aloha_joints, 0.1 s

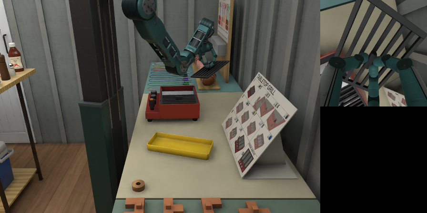R joints -60 32 101 32 -108 105, 305 458 222, 31 20 -93, 80 -58 14, 7, tips 0 -19 153, 7 4 148, -7 4 147. Torso joints 792. Base. Camera 473 -1065 627, -27 88 -39, 96 28 -3
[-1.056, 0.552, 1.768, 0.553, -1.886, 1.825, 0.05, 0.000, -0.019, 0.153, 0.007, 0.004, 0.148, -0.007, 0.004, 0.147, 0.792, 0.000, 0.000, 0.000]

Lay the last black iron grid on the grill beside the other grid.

[-1.079, 0.504, 1.846, 0.576, -1.880, 2.025, 0.00, 0.000, -0.002, 0.144, -0.002, -0.001, 0.142, 0.002, -0.001, 0.142, 0.792, 0.000, 0.000, 0.000]
